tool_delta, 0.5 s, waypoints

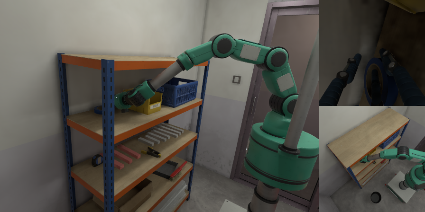R -311 363 1158, -70 37 62, 71 46 53, 49. Camera 751, 2 29 96, 100 -7 0

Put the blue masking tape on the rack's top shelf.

R494503506500500500500
